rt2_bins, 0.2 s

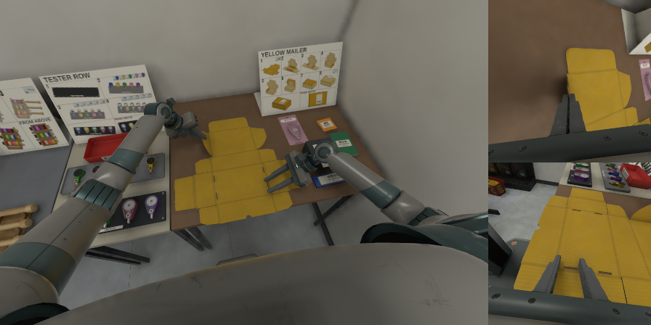R 440 -188 28, 0 71 -71, 100 -1 0, 40. L 730 50 49, 19 -47 -86, 0 -88 48, 2. Base. Head -12 58. Camera 123 -16 762, 52 -11 -85, -21 -98 0

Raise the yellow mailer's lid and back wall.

0 128 128 119 128 128 128 175 128 128 129 128 128 128 255 128 128 128 128 128
